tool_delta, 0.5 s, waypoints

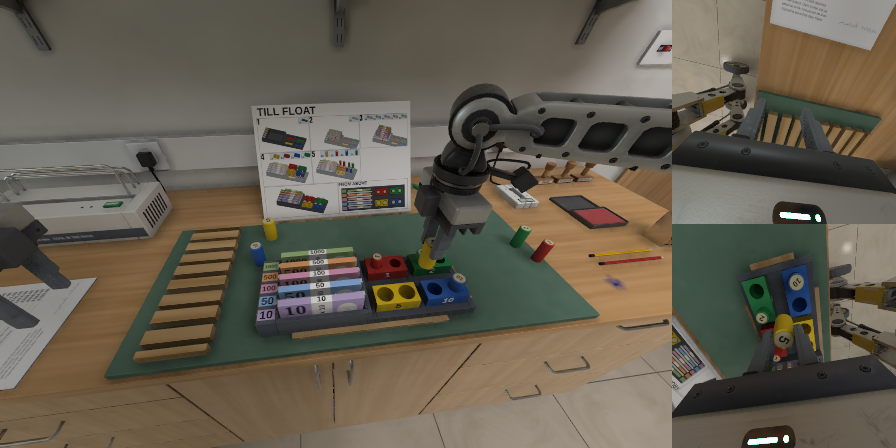R 166 295 293, 1 100 1, 12 1 -99, 27. L -399 289 183, 0 100 0, -12 0 99, 48. Base. Camera 435, 0 65 76, 100 0 0

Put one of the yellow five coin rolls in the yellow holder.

R459531525500500500474 B500500500
